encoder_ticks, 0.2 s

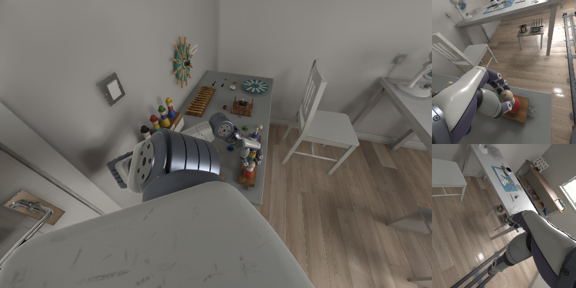R joints 110 4 -83 70 -108 90 -116, 618 64 1241, 0 0 -100, 100 0 0, 96, tips 15 -12 123, 21 106 124, 4 106 125, -13 107 122, -28 104 102. L joints -38 35 38 130 64 -66 5, 335 383 895, 3 -29 -96, -100 -4 -2, 20, tips 17 -29 124, 24 -65 125, 4 -63 124, -11 -43 56, -22 -41 51. Torso joints 727. Base. Head 71 48. Camera 73 71 1437, 22 63 -74, 94 -33 0
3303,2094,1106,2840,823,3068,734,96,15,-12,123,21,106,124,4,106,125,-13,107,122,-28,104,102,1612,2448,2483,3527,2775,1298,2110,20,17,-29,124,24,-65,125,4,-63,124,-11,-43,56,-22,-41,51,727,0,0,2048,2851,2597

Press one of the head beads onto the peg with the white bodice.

3303,2085,1106,2824,823,3067,727,96,15,-12,123,21,106,124,4,106,125,-13,107,122,-28,104,102,1614,2450,2476,3519,2771,1293,2113,5,18,-52,116,23,-54,122,5,-53,120,-10,-42,56,-22,-41,52,726,0,0,2048,2851,2597
